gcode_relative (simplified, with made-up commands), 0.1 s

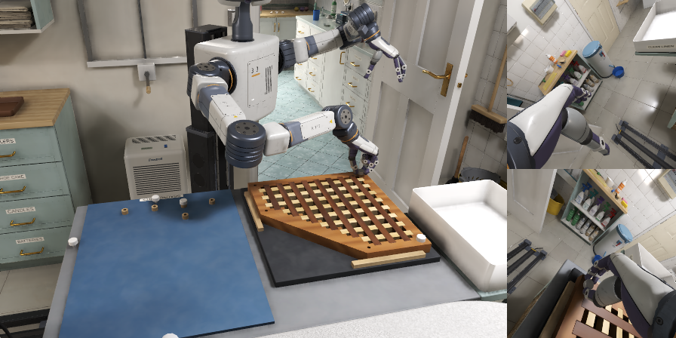R 521 -8 61, 2 1 -100, 67 74 2, 13, tips 15 34 124, 24 62 125, 6 62 125, -10 43 56, -22 42 51. L 450 299 279, 0 0 -100, -96 -30 0, 96, tips 15 12 123, 21 -106 124, 4 -106 125, -13 -107 122, -28 -104 102. Base. Camera 921 -1163 700, -51 72 -48, 81 58 1

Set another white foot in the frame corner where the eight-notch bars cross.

T1 G91 G1 X0.0 Y0.0 Z0.0 A0.0 B0.0 C0.0 S0.1
T1 M100 (thumb) -1.9 -7.0 3.0
T1 M100 (index) 1.0 5.0 1.0
T1 M100 (middle) 0.0 3.0 1.0
